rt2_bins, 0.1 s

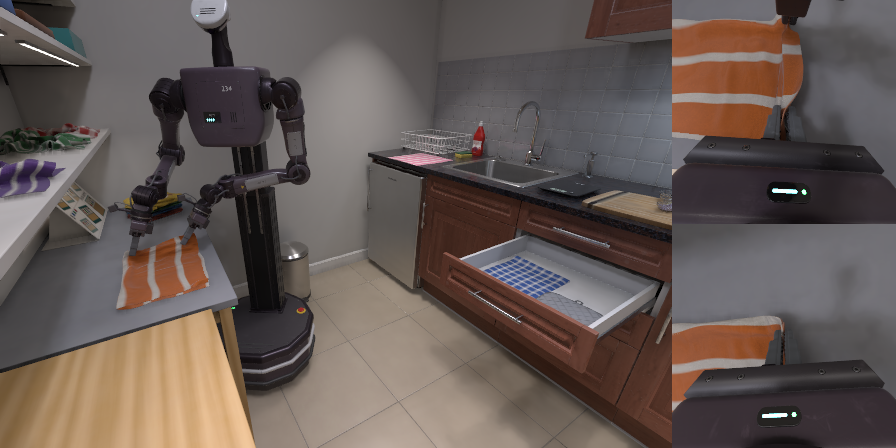R 343 -316 824, 34 -25 -91, -82 -55 -15, 3. L 247 -176 825, 45 -45 -77, -82 -55 -16, 9. Base. Camera 1308 506 1356, -92 -8 -39, -8 100 -2

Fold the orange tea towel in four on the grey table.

0 133 131 134 127 130 128 252 133 131 134 127 129 128 244 128 128 128
